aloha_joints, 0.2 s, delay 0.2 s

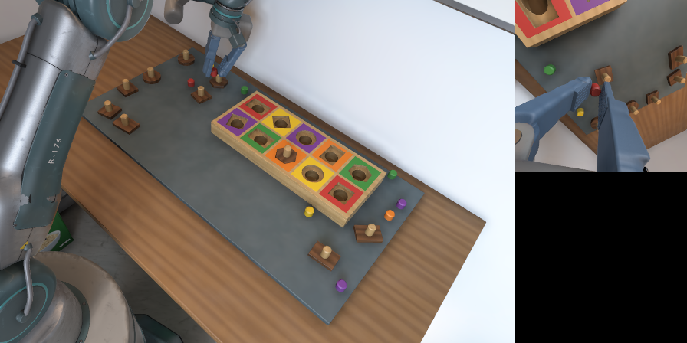R joints -1 41 70 12 77 -40, 657 61 91, -15 19 -97, -60 76 24, 17. Torso joints 27. Base. Camera 17 -361 659, 58 24 -78, 48 -88 9
[-0.020, 0.716, 1.225, 0.201, 1.347, -0.705, 0.19, 0.027, 0.000, 0.000, 0.000]

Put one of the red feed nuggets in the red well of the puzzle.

[0.128, 0.690, 1.280, 0.179, 1.312, -0.743, 0.19, 0.027, 0.000, 0.000, 0.000]
